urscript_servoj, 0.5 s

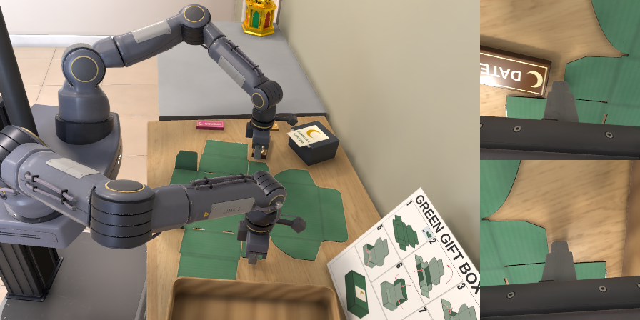R joints 26 66 48 76 -71 73 38, 574 -203 25, -1 -3 -100, -1 -100 3, 0. L joints 24 67 48 76 -72 74 40, 575 182 29, -1 4 -100, 0 -100 -4, 0. Torso joints 469. Base. Camera 507 -795 842, 1 76 -65, 99 6 9
servoj([0.4602, 1.1602, 0.8415, 1.3259, -1.2468, 1.2690, 0.6684]) # right
rq_move(255) # right
servoj([0.4142, 1.1696, 0.8395, 1.3217, -1.2505, 1.2836, 0.7039]) # left
rq_move(255) # left
set_torso([0.469])
set_base([0.000, 0.000, 0.0000])

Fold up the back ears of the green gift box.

servoj([0.4601, 1.1678, 0.8335, 1.3257, -1.2556, 1.2542, 0.6718]) # right
servoj([0.4365, 1.1732, 0.8267, 1.3149, -1.2579, 1.2609, 0.6778]) # left
set_base([0.000, 0.000, 0.0001])
